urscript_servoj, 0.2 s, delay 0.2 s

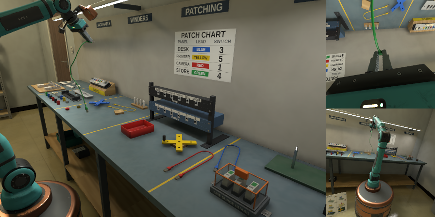R joints 39 -19 87 7 71 -10, 451 -287 1301, 58 -33 -74, 49 87 1, 12. Base. Camera -747 -815 1284, 95 8 -31, 8 -100 0
servoj([0.6885, -0.3363, 1.5140, 0.1265, 1.2393, -0.1662])
rq_move(228)
set_base([0.000, 0.000, 0.0000])

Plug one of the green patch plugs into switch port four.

servoj([0.9138, -0.3519, 1.5143, 0.0333, 1.2531, -0.0487])
rq_move(255)
set_base([0.000, 0.000, 0.0002])
